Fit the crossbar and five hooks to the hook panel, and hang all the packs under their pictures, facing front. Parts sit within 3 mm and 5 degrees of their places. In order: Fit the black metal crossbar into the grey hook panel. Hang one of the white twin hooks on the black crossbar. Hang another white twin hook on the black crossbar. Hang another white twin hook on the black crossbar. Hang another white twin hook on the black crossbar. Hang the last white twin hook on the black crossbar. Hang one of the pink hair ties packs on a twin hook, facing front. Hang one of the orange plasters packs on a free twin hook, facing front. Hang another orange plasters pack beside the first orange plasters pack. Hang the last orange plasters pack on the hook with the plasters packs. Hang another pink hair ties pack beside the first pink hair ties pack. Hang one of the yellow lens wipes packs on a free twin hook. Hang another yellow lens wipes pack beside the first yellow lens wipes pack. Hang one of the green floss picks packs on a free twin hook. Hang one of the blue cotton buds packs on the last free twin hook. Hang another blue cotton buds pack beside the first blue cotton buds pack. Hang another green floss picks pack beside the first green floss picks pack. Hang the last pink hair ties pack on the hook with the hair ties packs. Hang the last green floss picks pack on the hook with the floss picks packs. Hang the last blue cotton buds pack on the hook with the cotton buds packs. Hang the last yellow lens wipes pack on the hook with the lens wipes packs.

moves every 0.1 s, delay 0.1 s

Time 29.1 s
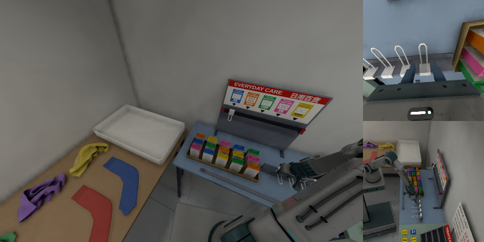C542 R654682336515594530410500544042e614552286

R501514506501500500500
R502520507
R502520506
R502520507
R502520507
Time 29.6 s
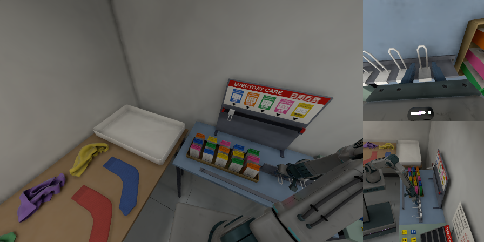C542 R654689338515594531410500544042e618558288

R502518505
R502514503
R501508502
hold
hold
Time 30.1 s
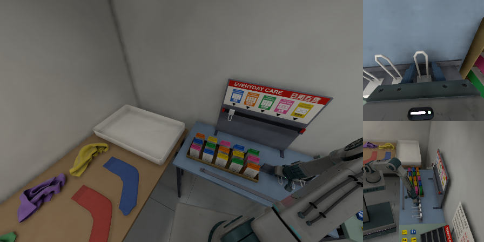C542 R655698341515594531410500543042e622565291

R500499500500500500460
R500499500500500500460
R500499500500500500463
hold
hold
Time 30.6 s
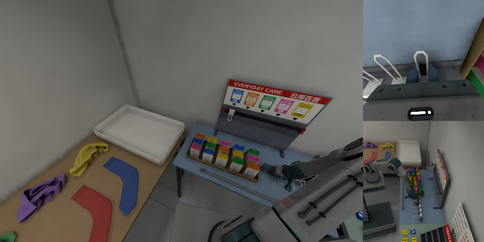C542 R655697341515594531410500543021e622565291

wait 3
R501490500
R501478500
R500464500
R499456501
R498452503e470466501
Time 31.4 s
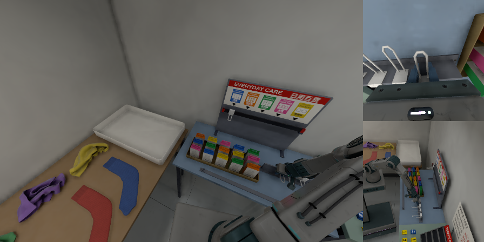C542 R656687341515594531410500544021e615555289

R494452506e466467504
R488454514e464470507
R483457520e463474509
R477462528e463479513
R471467534499500500500e463484516
